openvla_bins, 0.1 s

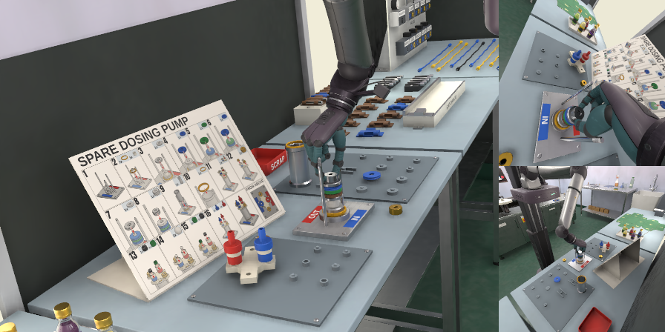R 170 16 1295, 14 94 32, -83 28 -48, 12, tips 11 27 124, 15 64 125, 6 45 63, -10 43 56, -22 42 51. Base. Camera 1369, -13 -94 -32

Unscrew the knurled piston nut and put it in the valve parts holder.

127 129 128 140 156 140 41 128 126 128 128 130 128 128 128 128 128 128 128 128 128 128 128 128 128
